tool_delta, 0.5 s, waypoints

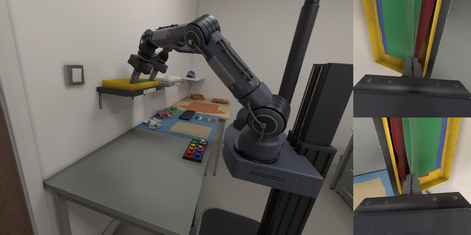R -151 96 1055, -42 90 14, -85 -44 28, 2. L -217 98 855, -42 90 14, 85 45 -28, 2. Base. Camera 480, 3 31 95, 100 -8 0

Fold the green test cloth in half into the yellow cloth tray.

R500497501501500500512 L501504501499499500512 B500500500
